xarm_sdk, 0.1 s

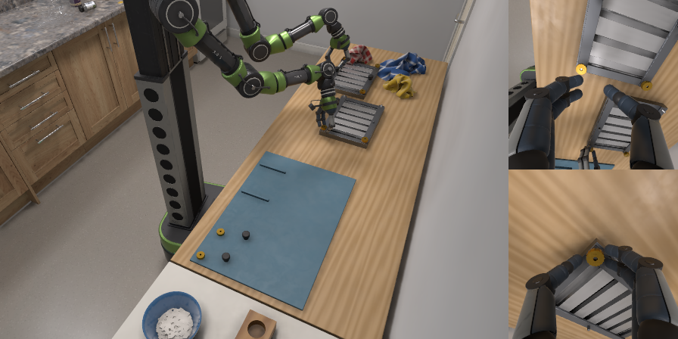R 550 102 906, 0 0 -100, -59 81 0, 31, tips 0 -24 146, 12 24 147, -12 24 147. L 541 477 997, 0 -1 -100, 100 -4 0, 30, tips 0 24 145, 12 -23 146, -12 -23 147. Base. Camera 609 -1236 1904, -19 69 -69, 96 27 0
right.set_servo_cartesian([550.1, 101.9, 905.8, 179.9, -0.1, -144.1])
right.set_gripper_position(211)
right.move_thumb(0.0, -24.1, 145.6)
right.move_index(11.5, 24.3, 146.6)
right.move_middle(-11.5, 24.1, 147.0)
left.set_servo_cartesian([541.4, 476.7, 997.0, 179.9, 0.4, 87.7])
left.set_gripper_position(200)
left.move_thumb(0.0, 24.0, 145.4)
left.move_index(11.5, -22.7, 146.5)
left.move_middle(-11.5, -23.0, 146.6)
base.move(0.0, 0.0, 0.0)

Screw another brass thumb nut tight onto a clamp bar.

right.set_servo_cartesian([548.7, 102.1, 906.9, 179.9, -0.1, -144.1])
right.set_gripper_position(215)
right.move_thumb(0.0, -24.9, 145.8)
right.move_index(11.5, 24.1, 146.5)
right.move_middle(-11.5, 25.3, 147.0)
left.set_servo_cartesian([541.2, 476.6, 997.1, 179.9, 0.4, 87.7])
left.set_gripper_position(201)
left.move_thumb(0.0, 23.4, 145.4)
left.move_index(11.5, -22.3, 146.4)
left.move_middle(-11.5, -23.1, 146.5)
base.move(0.0, -0.1, 0.0)
